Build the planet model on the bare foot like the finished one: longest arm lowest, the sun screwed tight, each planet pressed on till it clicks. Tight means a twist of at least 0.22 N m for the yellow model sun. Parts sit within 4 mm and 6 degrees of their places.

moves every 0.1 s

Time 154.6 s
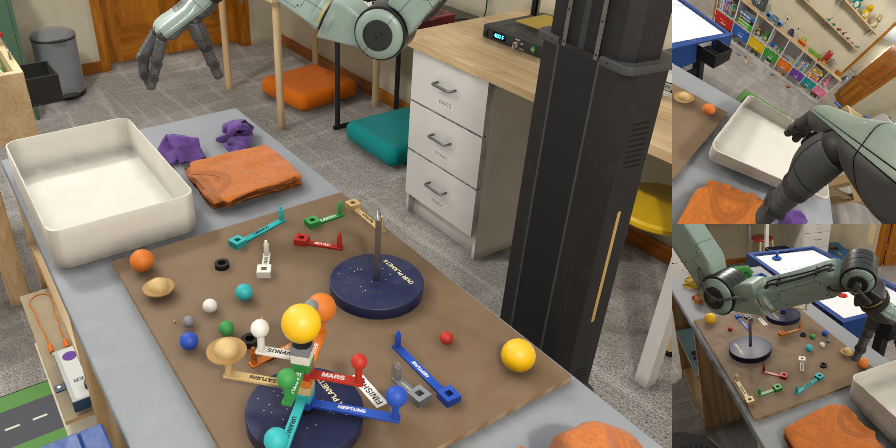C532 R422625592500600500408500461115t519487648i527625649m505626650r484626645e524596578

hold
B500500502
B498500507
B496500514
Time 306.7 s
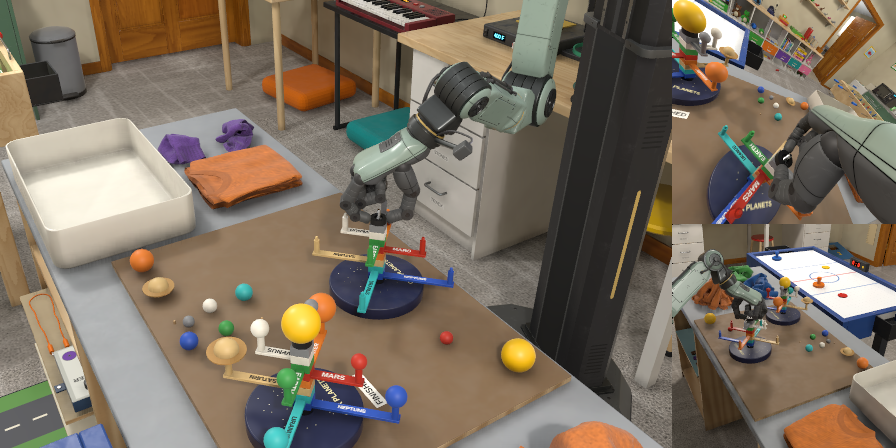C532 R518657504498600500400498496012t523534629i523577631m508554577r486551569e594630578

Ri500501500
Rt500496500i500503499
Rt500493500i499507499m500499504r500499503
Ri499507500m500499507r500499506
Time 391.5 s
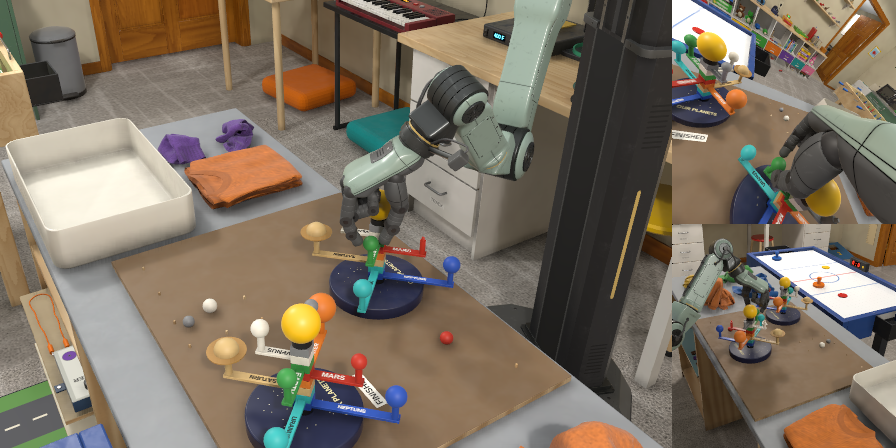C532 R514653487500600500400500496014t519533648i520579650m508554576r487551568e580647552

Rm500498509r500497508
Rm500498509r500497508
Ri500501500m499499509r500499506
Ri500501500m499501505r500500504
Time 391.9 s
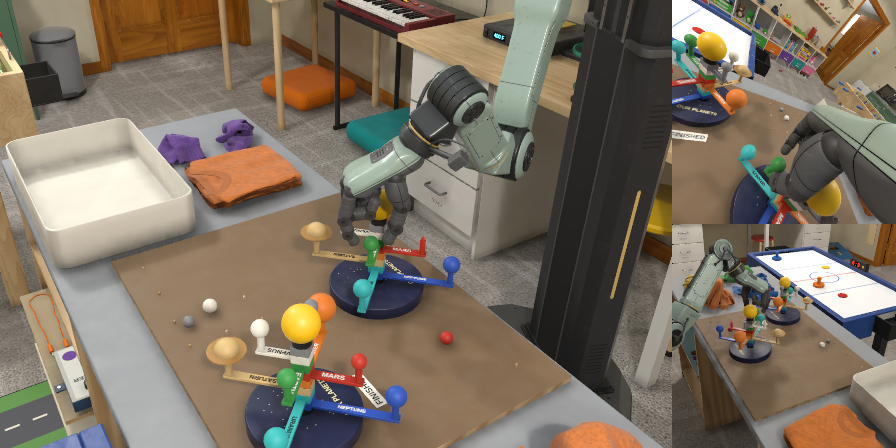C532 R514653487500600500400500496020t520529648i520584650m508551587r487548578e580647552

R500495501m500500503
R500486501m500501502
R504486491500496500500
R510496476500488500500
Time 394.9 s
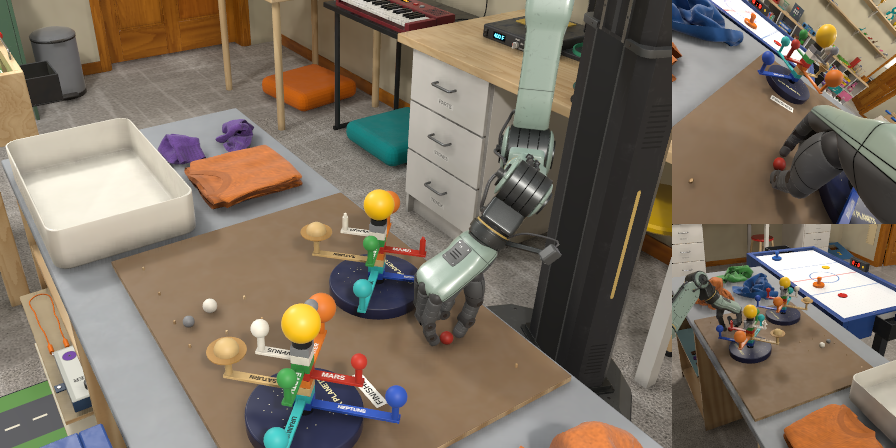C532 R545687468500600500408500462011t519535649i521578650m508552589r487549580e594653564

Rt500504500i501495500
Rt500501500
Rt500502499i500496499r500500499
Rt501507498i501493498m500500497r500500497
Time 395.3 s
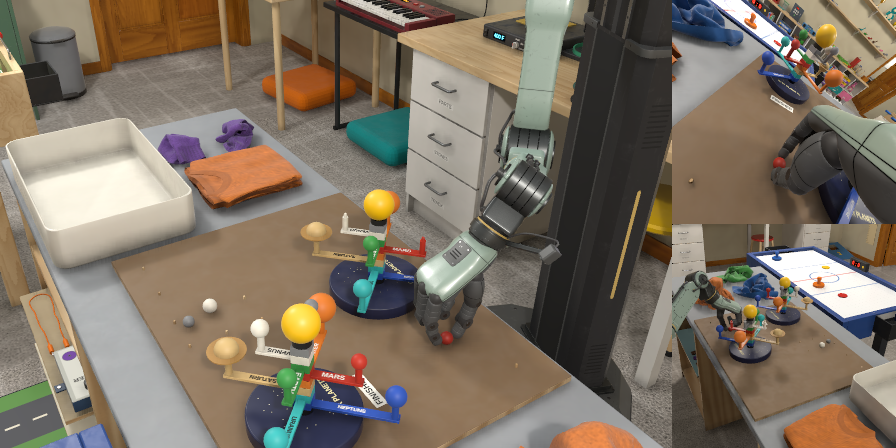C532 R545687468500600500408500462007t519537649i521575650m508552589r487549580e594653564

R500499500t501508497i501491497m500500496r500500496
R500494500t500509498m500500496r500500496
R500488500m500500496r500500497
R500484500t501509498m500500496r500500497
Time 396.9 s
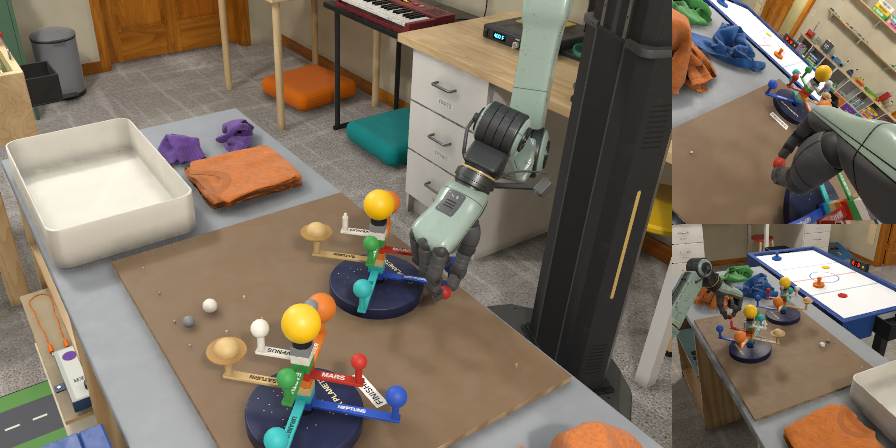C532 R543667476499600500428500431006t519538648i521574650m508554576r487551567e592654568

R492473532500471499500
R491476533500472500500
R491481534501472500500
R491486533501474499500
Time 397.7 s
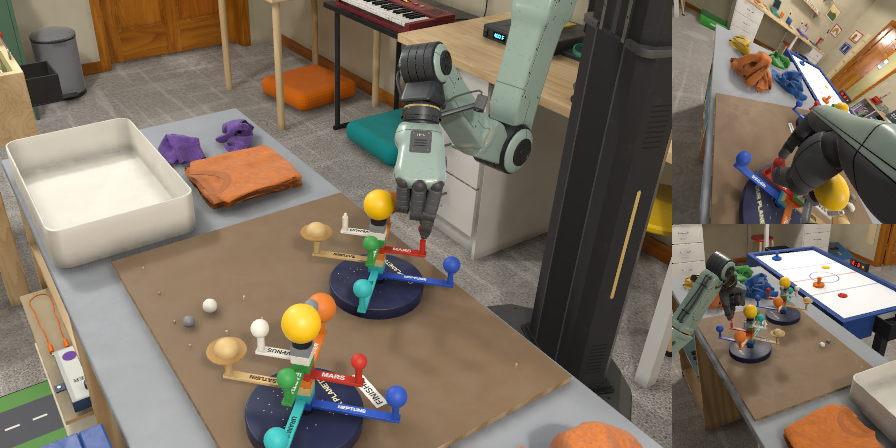C532 R537654499500600500487500401006t519538648i521574650m508554576r487551567e584654573

hold
hold
R499502500
R499505499
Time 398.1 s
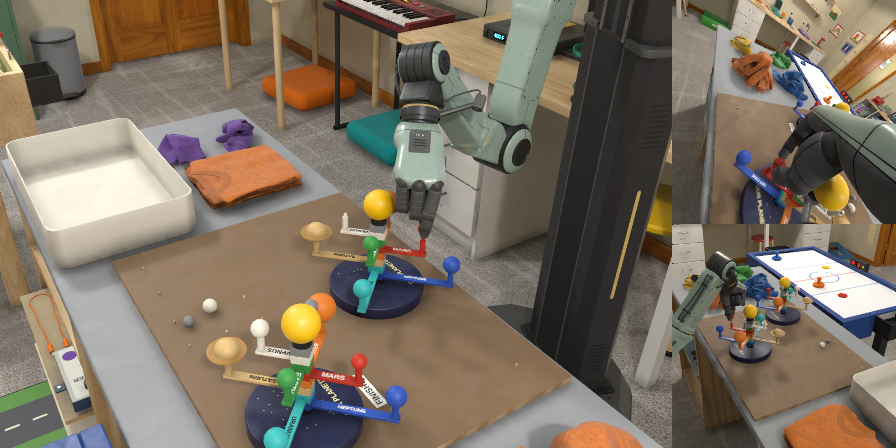C532 R537655499500600500487500401006t519538648i521574650m508554576r487551567e584654573

R500505499
R500504500
R500504501
R500504500
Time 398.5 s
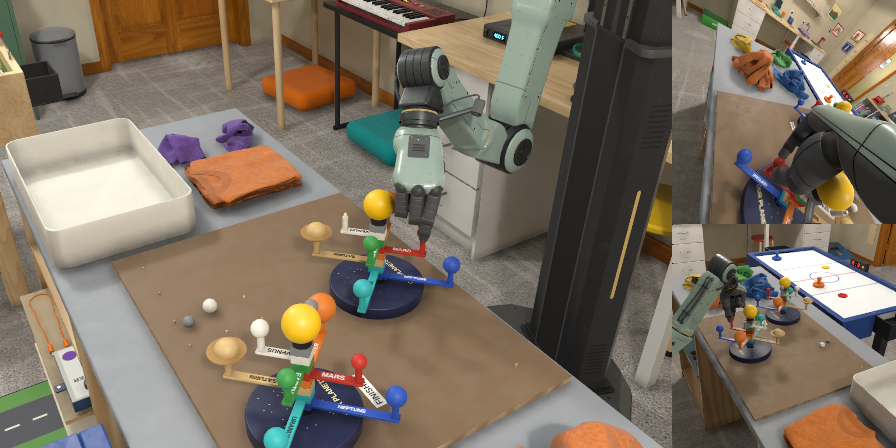C532 R537657499500600500487500401006t519538648i521574650m508554576r487551567e585654574

hold
R500501500
hold
hold
R500501500t502511497i501490497
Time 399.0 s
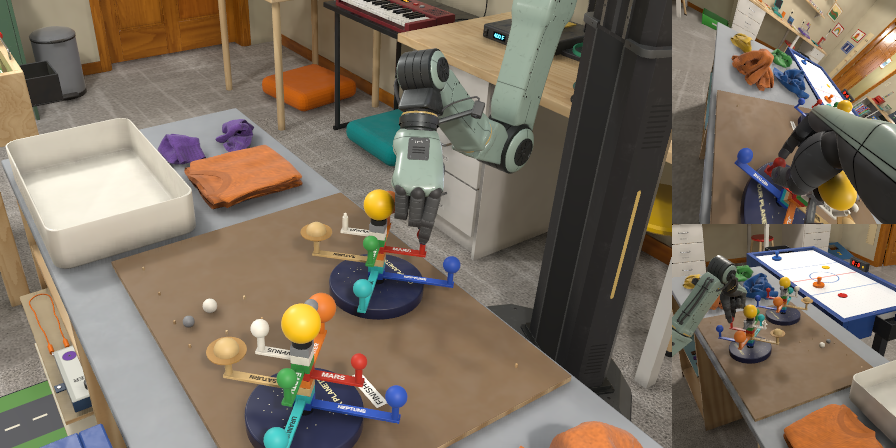C532 R537657499500600500487500401006t519538648i521574650m508554576r487551567e585654574

R500503500t503519494i503481494m500500501r500500501
R500503500t504526491i505475491
R500504500
R500507500t504526491i504475490m500500499
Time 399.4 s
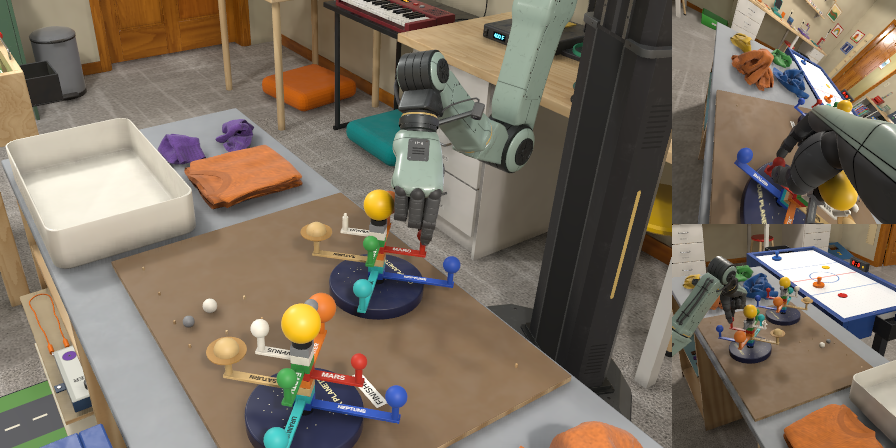C532 R537658499500600500487500401005t520539648i525572650m508554577r486551568e585654575

R501510501r500500499
R501512501
R501513500t503525491i500475490
hold
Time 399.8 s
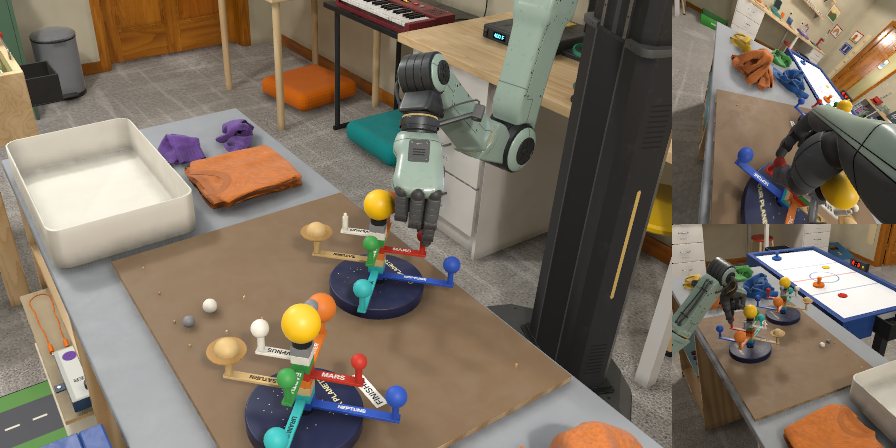C532 R537658499500600499487499401004t518540648i526572650m508554576r487551567e586654575

hold
hold
R499506500
R499500500
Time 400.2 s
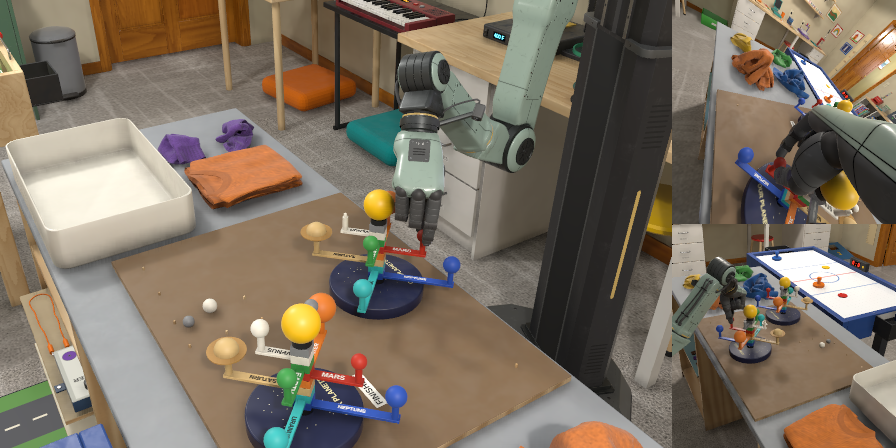C532 R537658499500600500487500401004t516540648i526572650m508554576r487551567e586654575

R500498500
R500496500
R500496501t506523492i499479491
Rt506524491i500477490
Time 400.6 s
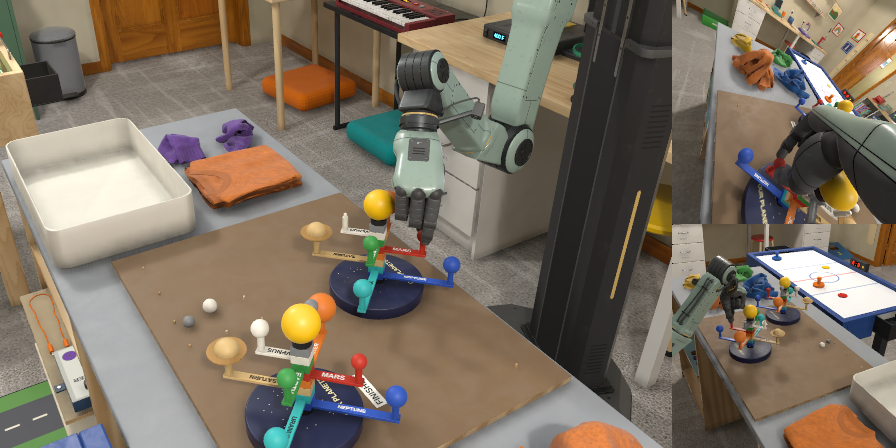C532 R537658499500600500487500401004t515540648i523572650m508554576r487551567e585654575

Rt506525491i501476490
hold
Rt505519494i502481493
Rt502507498i502494498
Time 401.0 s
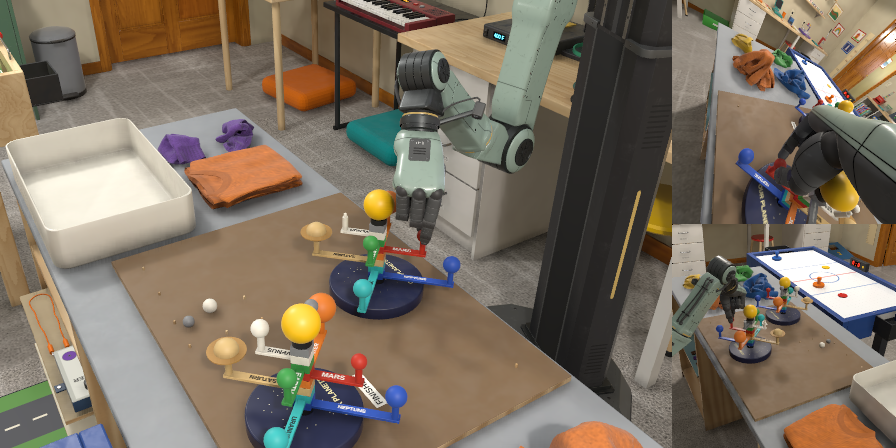C532 R537658499501600500487500401004t515539648i522572650m508554576r487551567e585654575

Rt501500500i501500500
Rt500499500i501500500
Ri501500500
Rt500499500i501500500
R500500500t500497500i500502500
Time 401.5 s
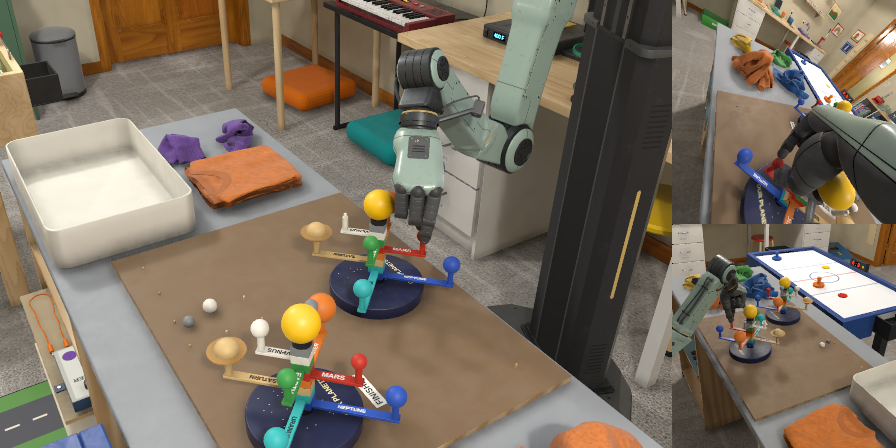C532 R537657499500600500487500401006t516539648i523574650m508554576r487551567e585654574

Rt501493500i499507499m500499504r500499503
Rt502491500i497510499m500499507r500497507
Rt503493501m500500507r500497508
Rm500500507r500499507
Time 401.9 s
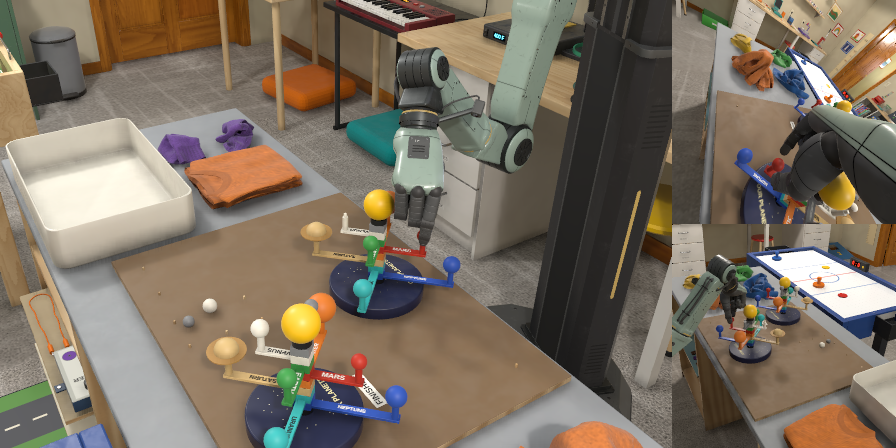C532 R537657499500600500487500401019t517530648i521583649m508553582r487548574e585654574

Rm500500507r500500505
R500498500t501500500m500499504
R500490500m499500502r500500502
R498481498500501500500m499500501
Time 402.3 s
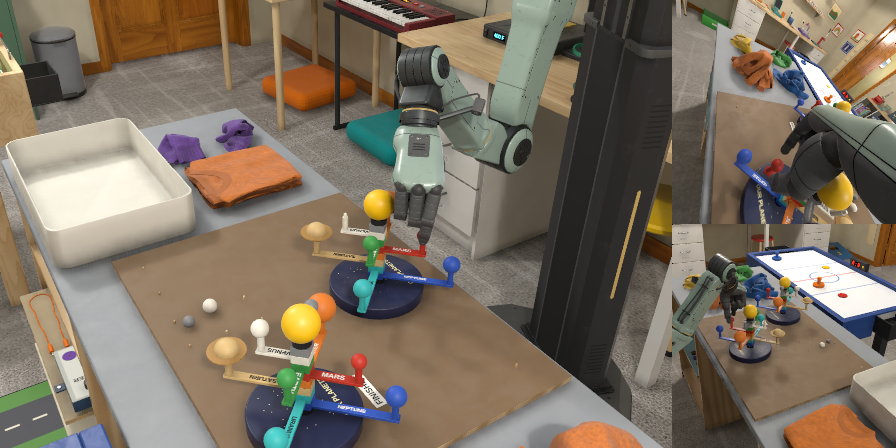C532 R537655499500600500487500401020t519529649i520584649m508552588r487548579e584654573

R489479485500509500500m500500501
R478482470500517500500
R470486460500522500500
R466490456500526500500
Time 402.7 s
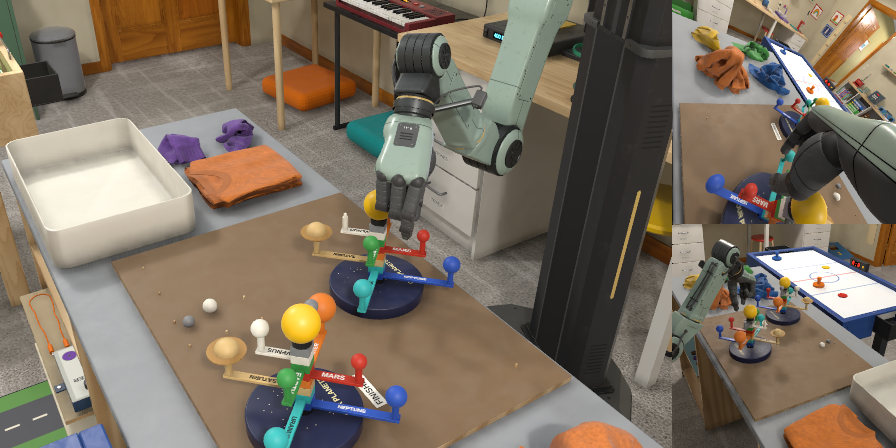C532 R528647488501600500465501406020t519529649i520585649m508552589r487548579e576649562

R464495460500528501500
R462500468500528502500
R460506480499527502500
R457511490499528501500
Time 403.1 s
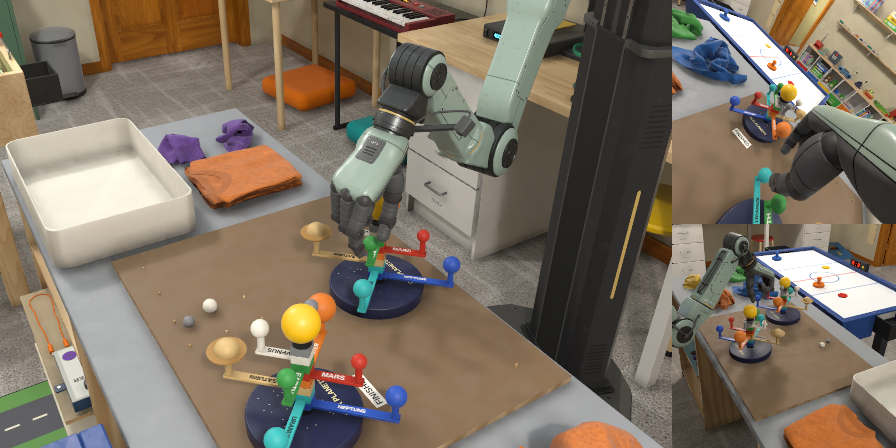C532 R512647473501600501429501429020t519529649i520585649m508552589r487548579e570643550

R455516499499528501500
R454520507500528502500
R453523514500528502500
R452526519500528501500
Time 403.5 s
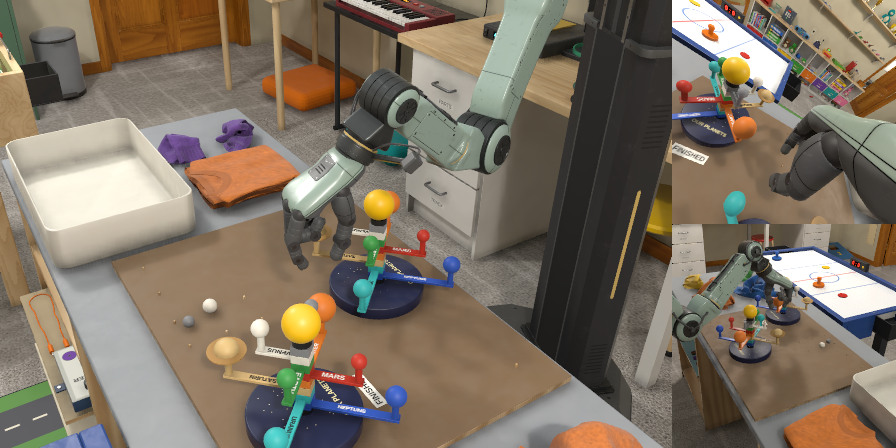C532 R491655475501600500406501465020t519529649i520585649m508552589r487548579e566640547

R452528522500527501500
R452528524500527501500
R453528524500527501500
R454527523500526502500
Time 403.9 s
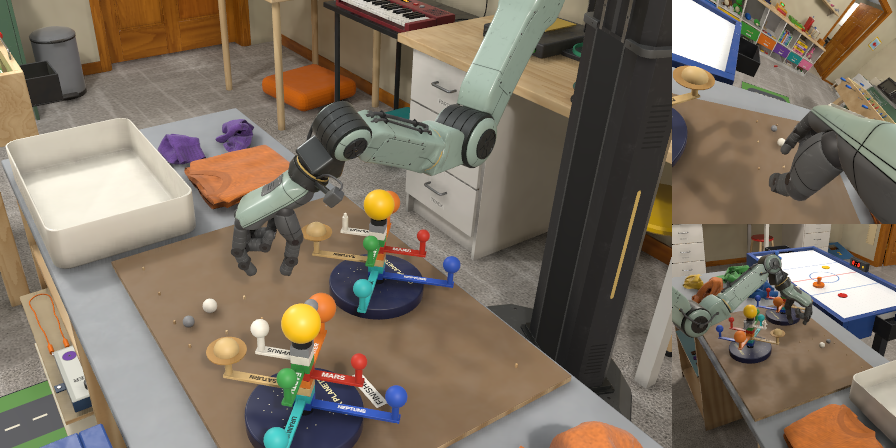C532 R470667484501600500400501506020t519529649i520585649m508552589r487548579e558635545

R458525521501524502500
R463522519501521501500
R468519516500518501500
R475515513500515501500
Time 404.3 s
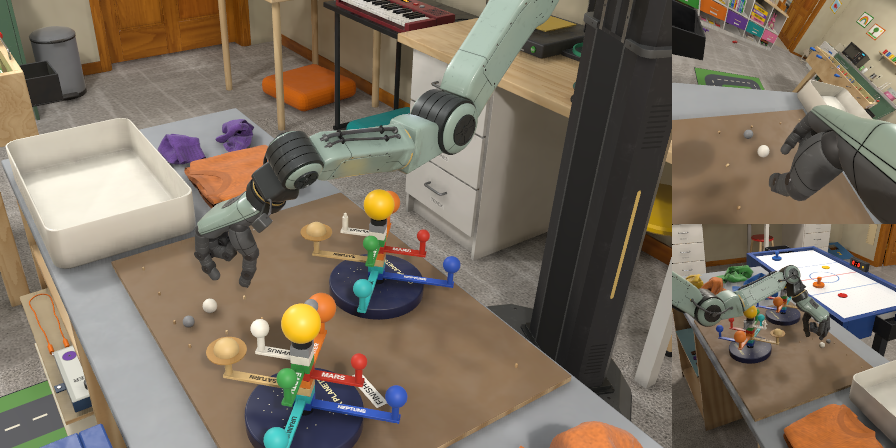C532 R453677492501600500408501538020t519529649i520585649m508552589r487548579e547626541

R484510509500510501500
R493504505
R499501502
hold
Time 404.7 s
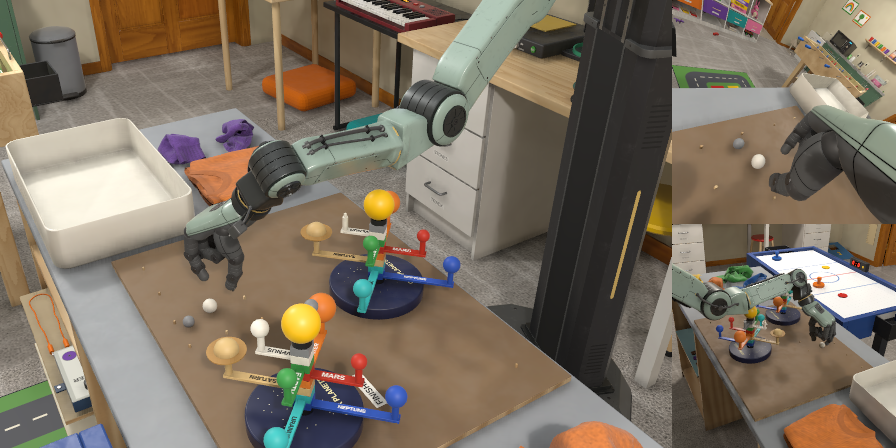C532 R449679494500600500411500546020t519529649i520585649m508552589r487548579e544622540

hold
R497504495
R495509490
R494513487
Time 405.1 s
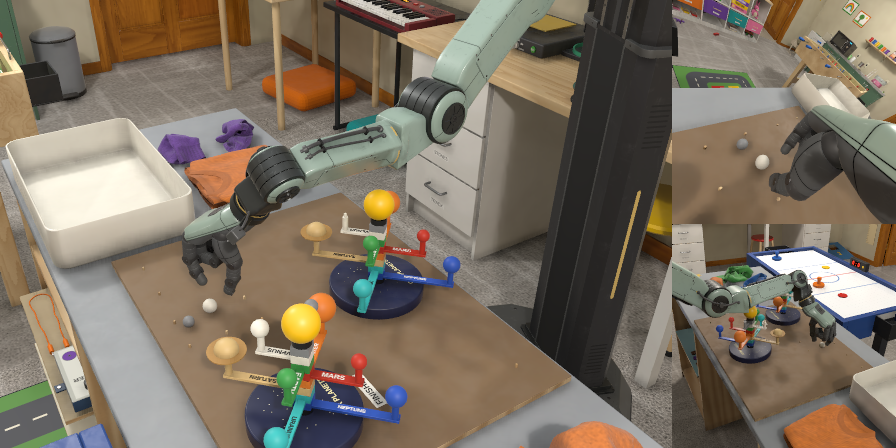C532 R448680493500600500411500546020t519529649i520585649m508552589r487548579e542620538

R494514487
R496512491
R498510496
R499506498
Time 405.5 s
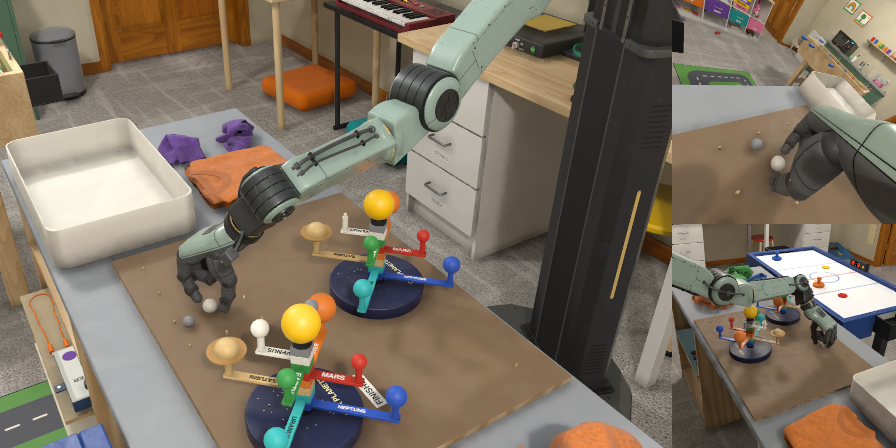C532 R446687488500600500411500546020t519529649i520585649m508552589r487548579e538612534

hold
hold
hold
Rt500504500i499499501
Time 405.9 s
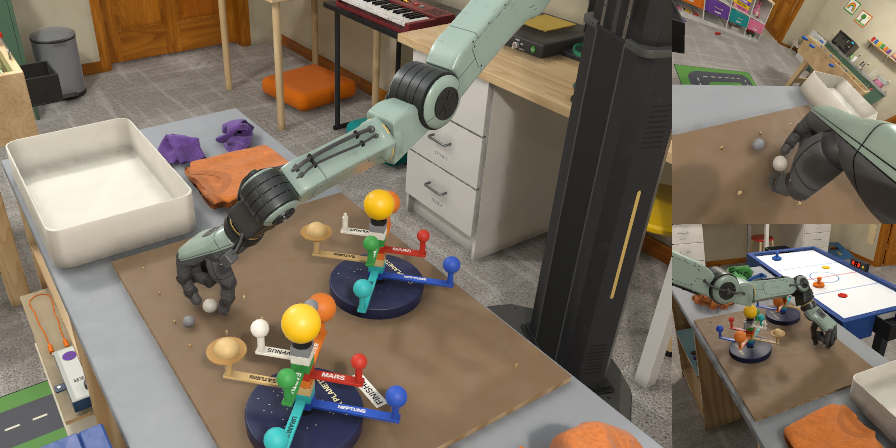C532 R446687488500600500411500546020t519529649i520585649m508552589r487548579e538612534

Rt501507500i500496501
Rt500510500i500492500
Rt500505500i501490500
Rt500504500i501494500
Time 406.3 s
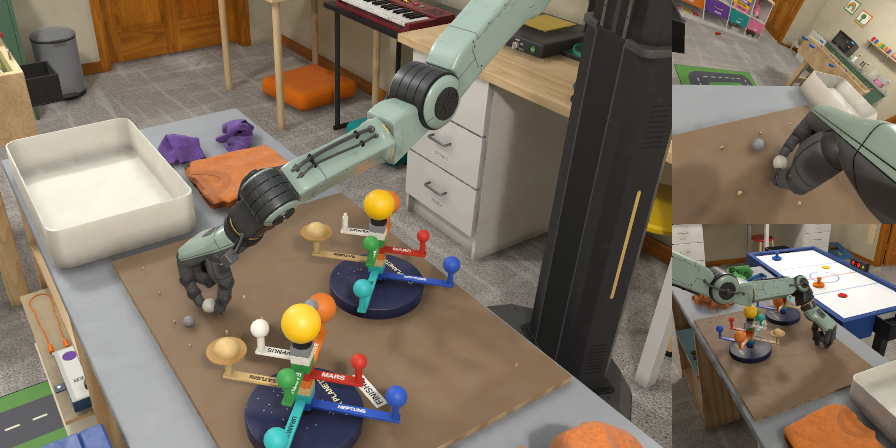C532 R446687488500600500411500546009t519536649i520577651m508552589r487548579e538612534

Rt500501499i500498499
Rt501506498i501496498m500500499r500500499
Rt501510497i501492497m500500496r500500496
R500496500i501492498
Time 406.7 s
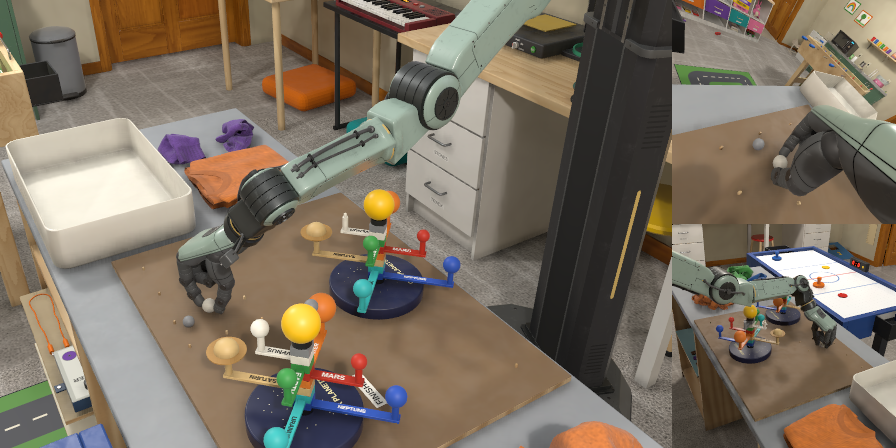C532 R446687488500600500411500546008t520538648i521577650m508552587r487549577e538612534

R500490501t501508498m500500496r500500496
R500486501m500500496r500500497
R500484500m500500496r500500497
R500487500m500500496r500501497
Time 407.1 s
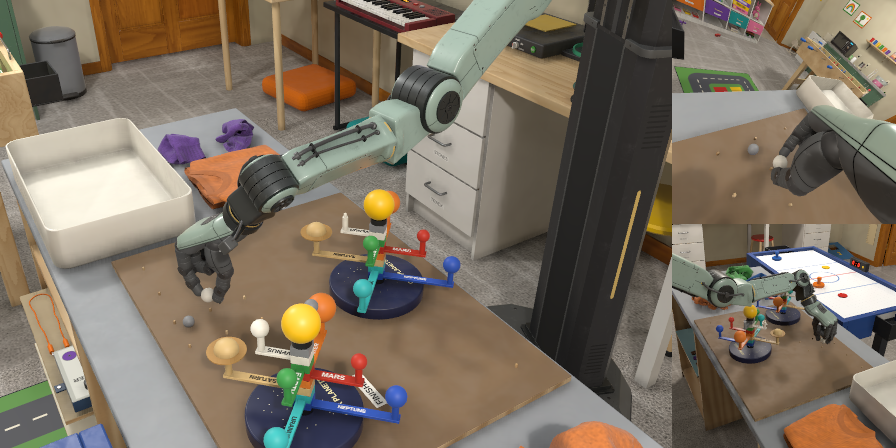C532 R446681488499600500411500546008t520538648i521577650m508552582r487549573e539614535

R500494500
Rm500500496r500501497
hold
Rm500501497r500501497
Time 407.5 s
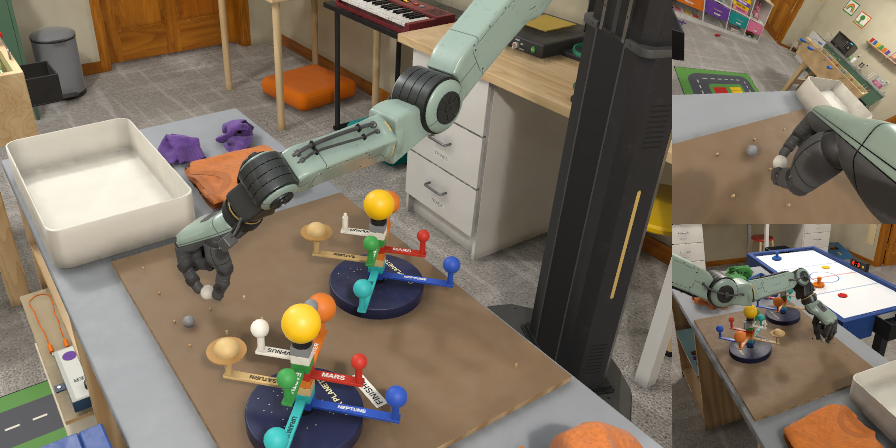C532 R446680488500600500411500546008t520538648i521577650m508553577r487550569e539614535

R503497501500498500500
R509491503500494500500
R514488504500492500500m500501499r500501499
R517485505500490500500
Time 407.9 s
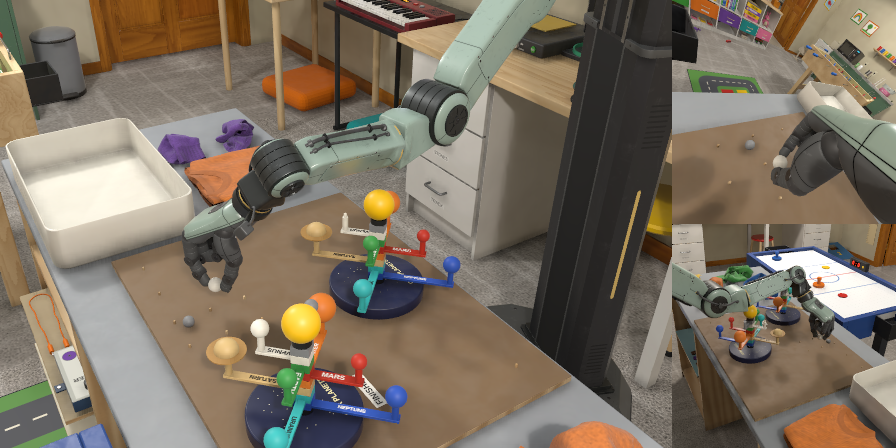C532 R450676489499600500407500538009t520538648i521577650m508554576r486551567e544621538

R519484506500488499500
R519483507500488499500
R519482507500488500500
R522480507500486500500
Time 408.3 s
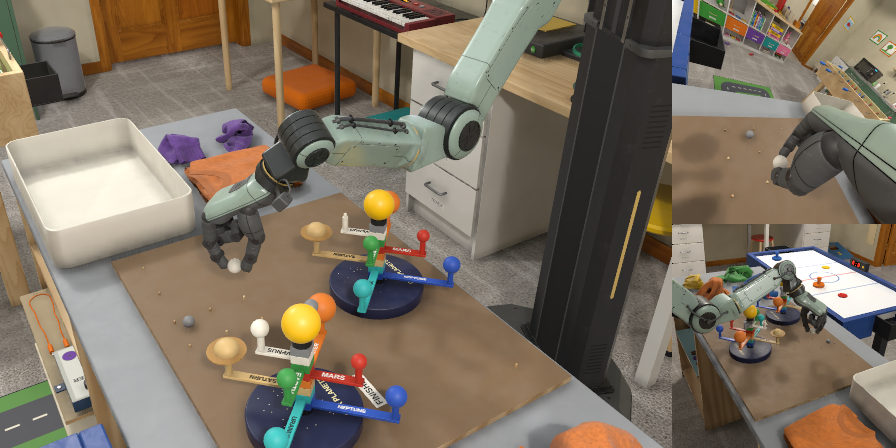C532 R458669492499600500402499522009t520538648i521577650m508554575r486551567e552632545

R526477508501484499500
R527475509501482499500
R530475510500480499500
R535474511500478499500
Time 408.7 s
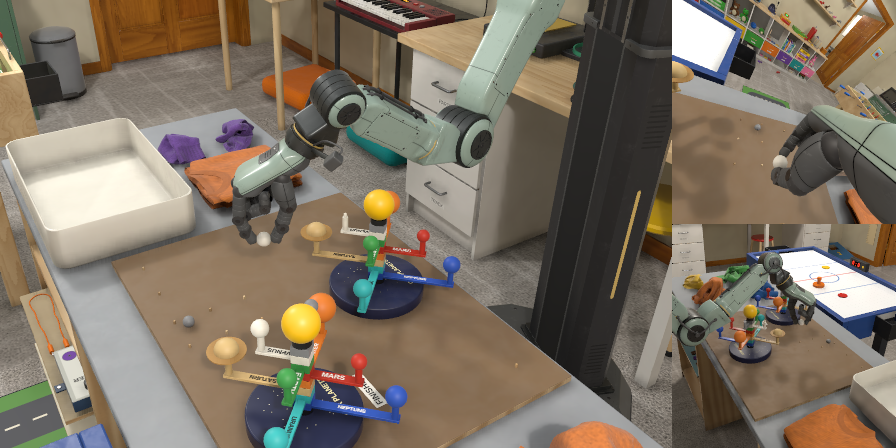C532 R470658496499600500400499494009t520538648i521577650m508554575r486551567e559640553

R539474513500476499500
R543476514500474499500
R546481515500473499500
R548489515501473498500
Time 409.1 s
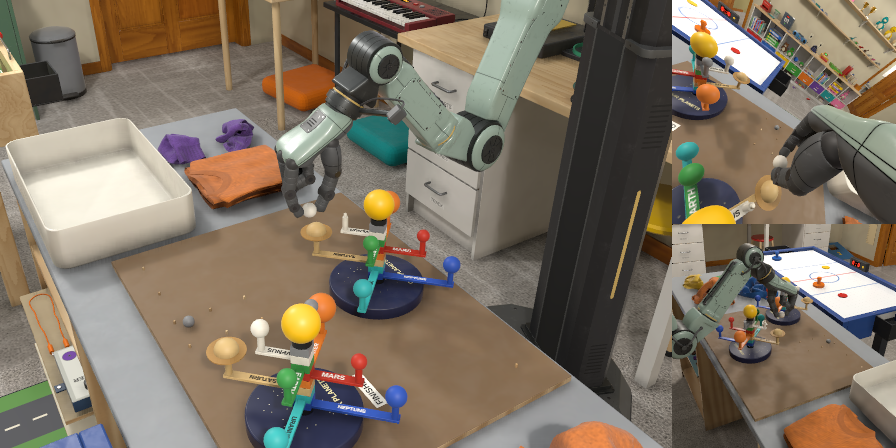C532 R489648502498600499410498456009t520538648i521577650m508554575r486551567e566646561

R543496514501476498500
R532501510500483499500
R520504506500489498500
R509503503
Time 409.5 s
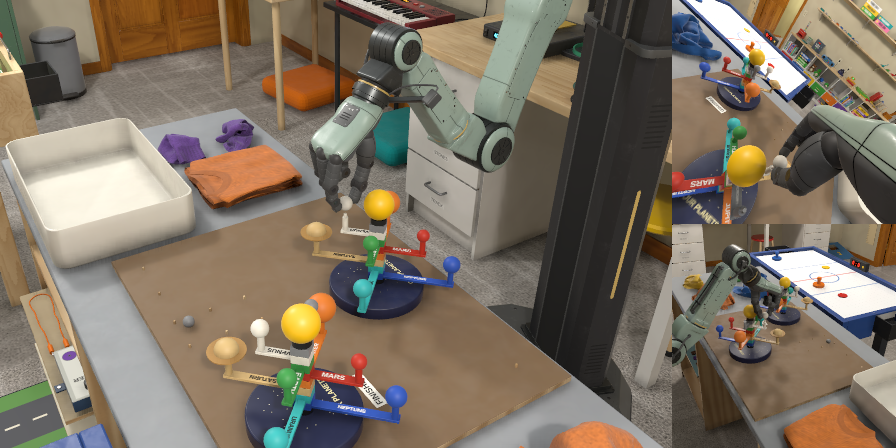C532 R504647507499600500425499433009t520538648i521577650m508554575r486551567e573650568

R501501501500499499500
hold
R500500500500500499500
hold
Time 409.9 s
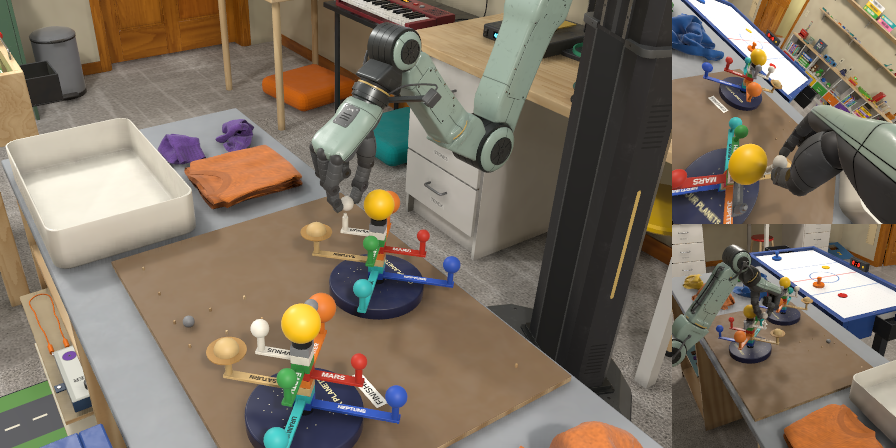C532 R505647507500600500426500433009t520538648i521577650m508554575r486551567e573650568

hold
R499502499
R498505499
R499505499
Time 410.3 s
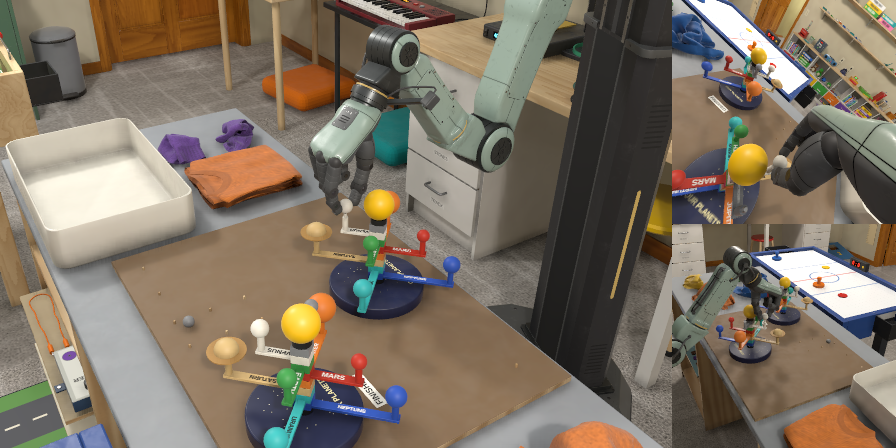C532 R504649507500600500426500433009t520538648i521577650m508554575r486551567e573650568

R500504500
R500504500
R500504500
hold
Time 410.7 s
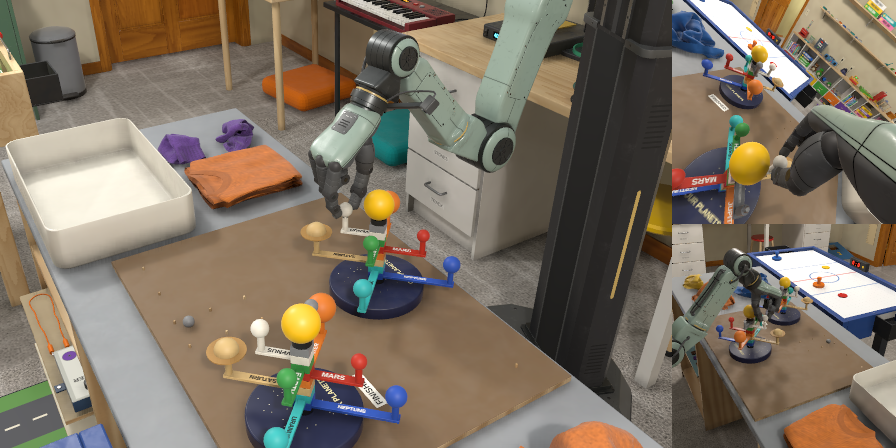C532 R504650507500600500426500433009t520538648i521577650m508554575r486551567e574651569

hold
hold
R500502500t501515496i502486496m500499502r500500501
R500504500t503524492i504477492
R500503500t503527491i505474491m500500501
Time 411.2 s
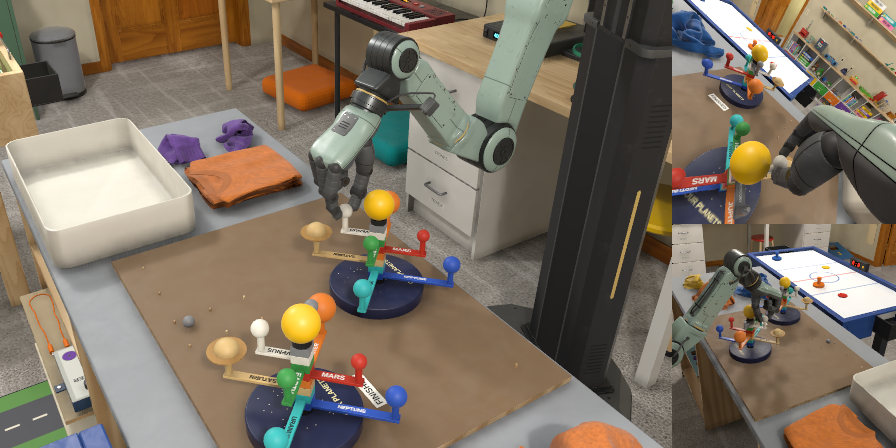C532 R504651507500600500426500433007t520538648i521576650m508553577r486551568e574651569

R500504500
R500507500m500501499
R500509500t503526490i502475490r500500499
R500511499
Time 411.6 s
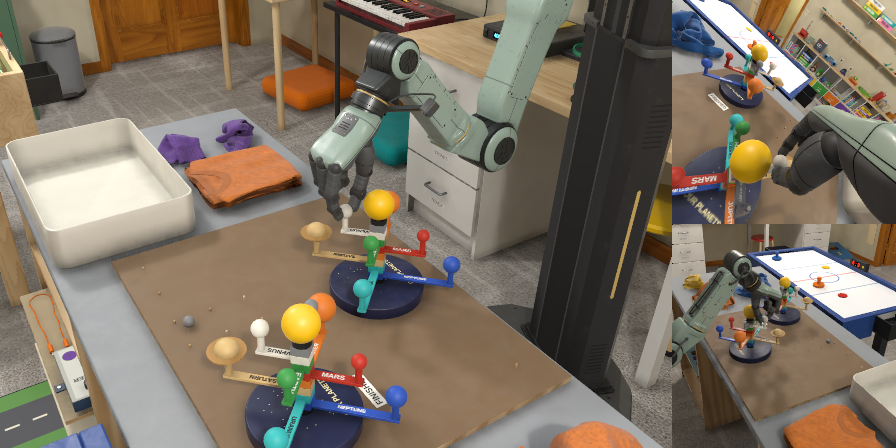C532 R504651507500600499426499433007t519539648i522576650m508554576r486551568e575651570

R500513499
hold
hold
R500506500
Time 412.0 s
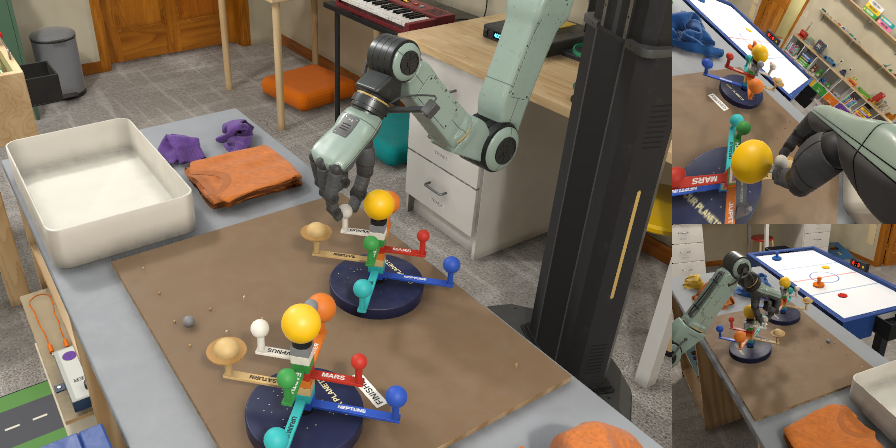C532 R504652507499600499426499433007t519538648i521575649m508554576r486551567e575651570

R500500500
R499497500
R500495500
hold
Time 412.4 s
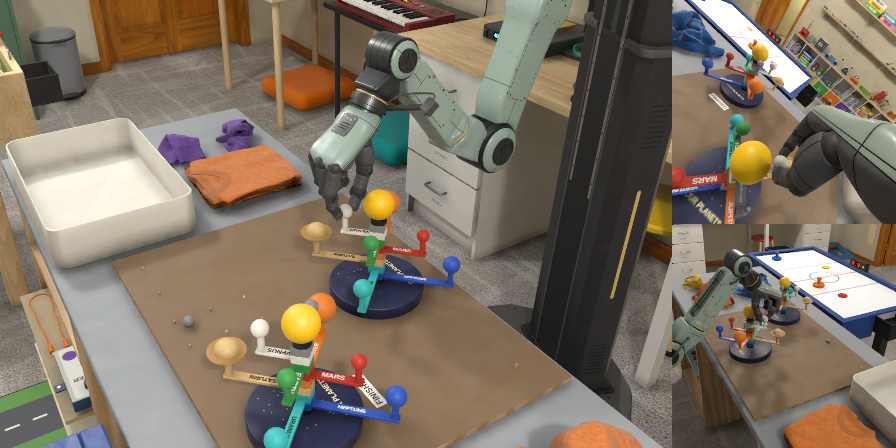C532 R504651507501600500426500433007t519538648i521576649m508554576r486551567e574651569

hold
Rt502520494i503481494
Rt501507498i501493498
Rt500499500i500501500
hold
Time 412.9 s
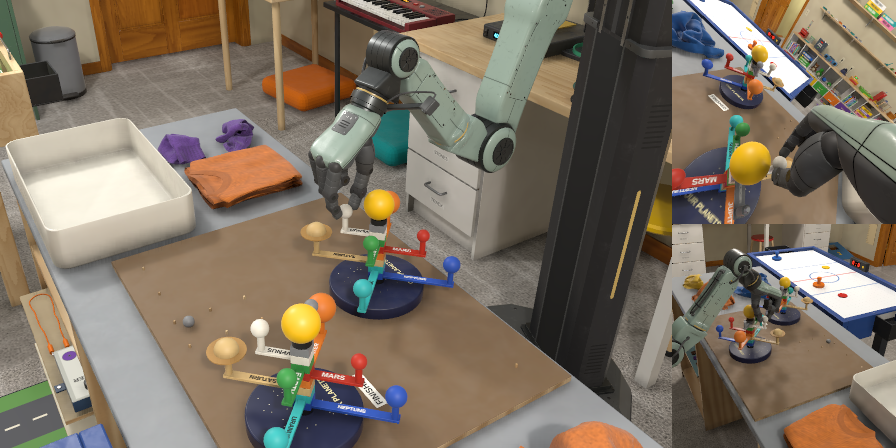C532 R504650507500600500426500433010t519537648i521577650m508554576r486551567e574651569

Ri500501500
Rt500499500i500501500
Rt500497500i499503500
Rt500492500i499506500m500499503r500499504
Rm500500507r500499506
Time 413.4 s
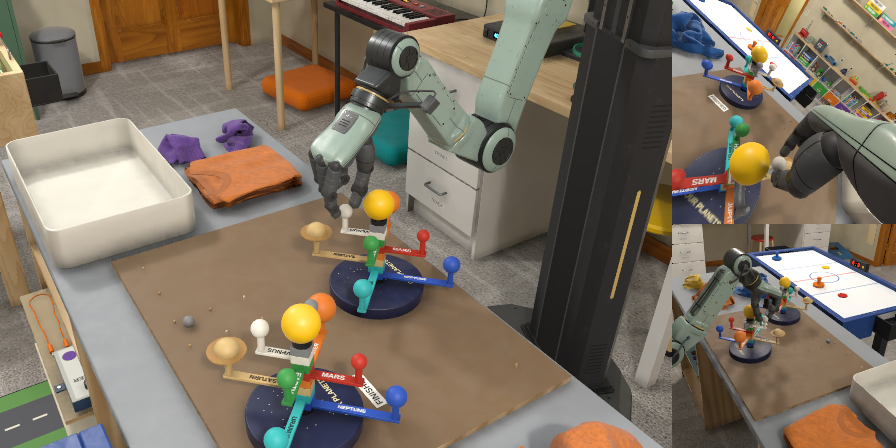C532 R504650507500600500426500433015t519533648i520581650m508554577r487551568e574651569

Rt501495500m500500507r500499506
R500498500m500499505r500499506
R500489500m499500503r500499506
R496480499m499500503r500499505
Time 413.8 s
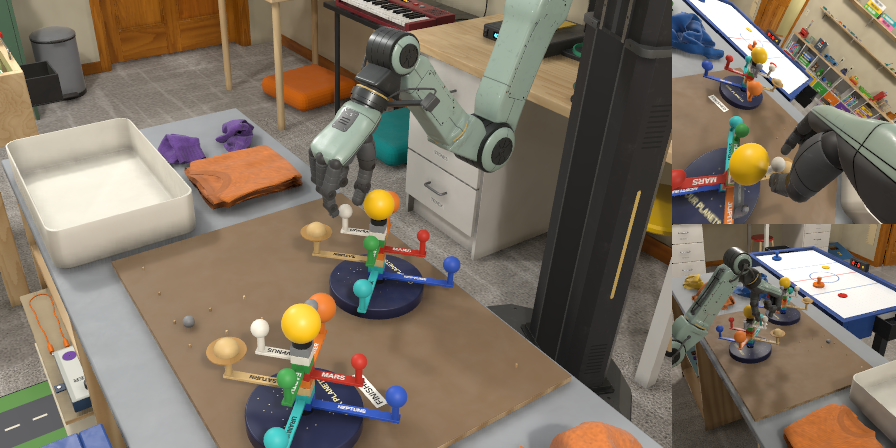C532 R504648507500600500426500433021t519529648i520584650m508553584r487549577e573650568

R479478494499501499500r500499503
R460482488498502498500m500500503
R447495485496503497500
R443510484495504496500m500500502
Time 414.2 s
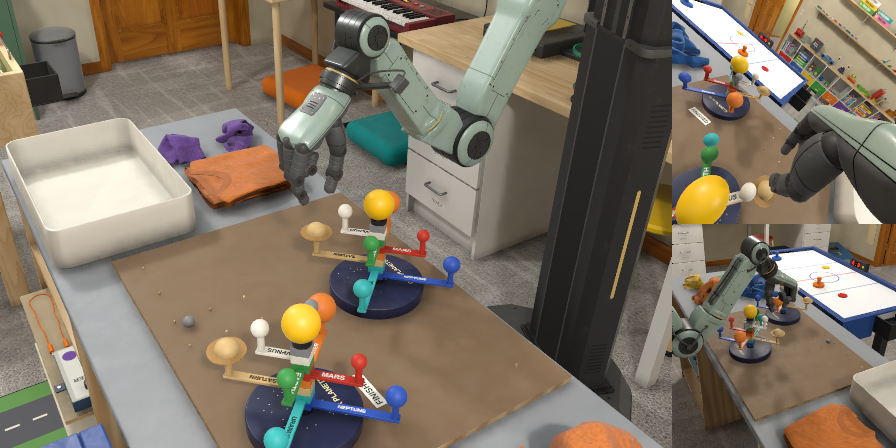C532 R489641502503600497424500435021t519529648i520584650m508553587r487548580e559643562

R445522485495504497500m500500502
R448529485495504498500
R452533486495504498500m500500501
R456535488495504498500
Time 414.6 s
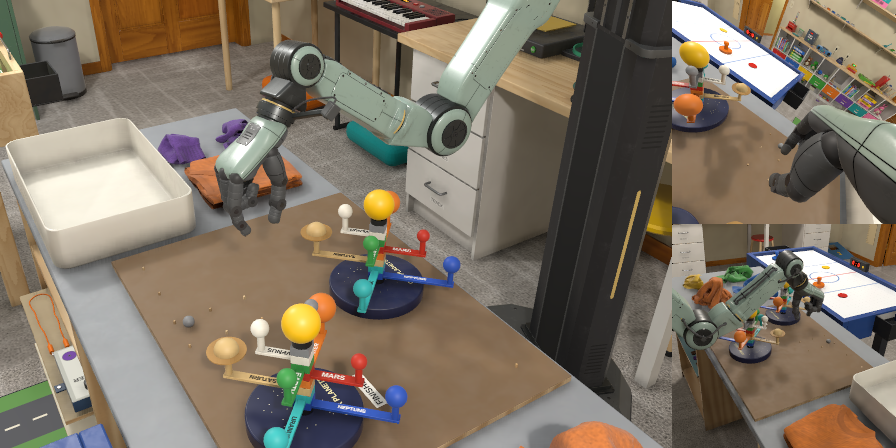C532 R466653495510599490421502439021t519529648i520584650m508553589r487548580e548636560

R461534489496504499500
R465531490496504500500
R467528491496503500500
R471525492497503500500
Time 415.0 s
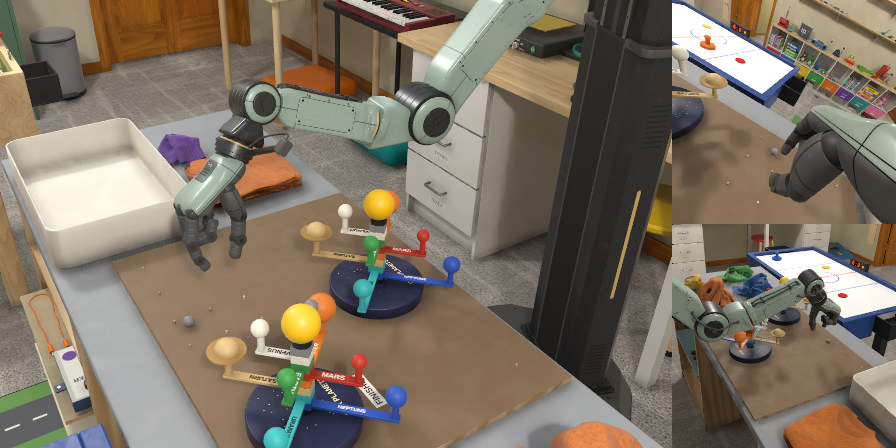C532 R450667490513598484418501442021t519529648i520584650m508553589r487548580e539629558

R475522493497503500500
R477521493497502500500
R478519493497502500500
R480517494498502500500
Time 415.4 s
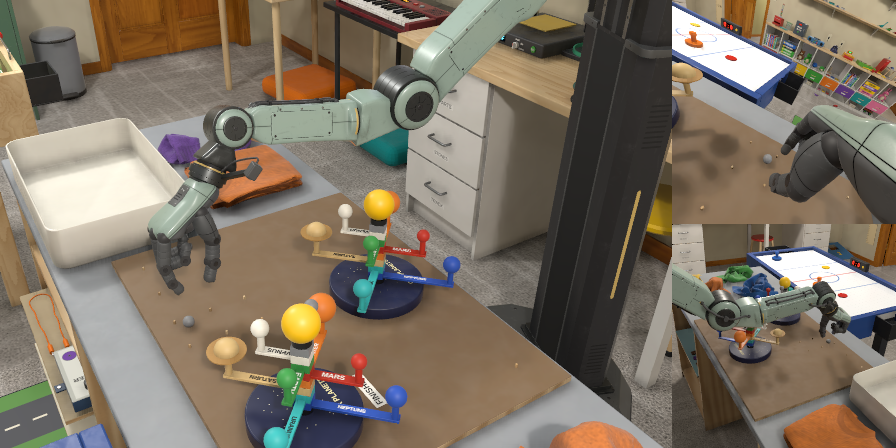C532 R439676486514597480417501445021t519529648i520584650m508553589r487548580e531620556

R483516495498502500500
R489511497
hold
hold
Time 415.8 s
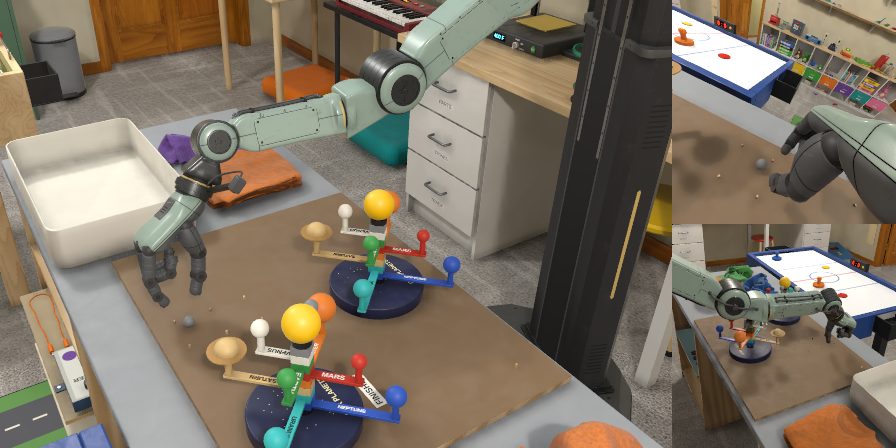C532 R434680485515597478416501446021t519528648i520584650m508553589r487548580e526613554

hold
R503504495i500500501
R506509490t500503500i500497500
R508513488t501506500i501494499r500500499
